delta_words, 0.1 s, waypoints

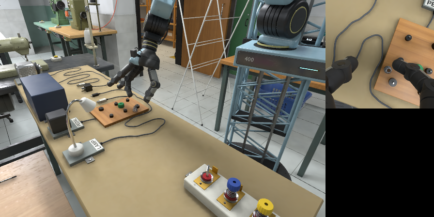R -102 334 715, -27 87 -41, -85 -1 53, 58, tips 0 -50 176, 30 121 160, 0 32 178, -30 121 160. Camera 438, 0 49 87, 100 0 0

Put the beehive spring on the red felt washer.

R left 14 down 22 away 26 tipaway 1 cw 2 tipleft 2 close 21t500515500i500503497m500493500r500504497
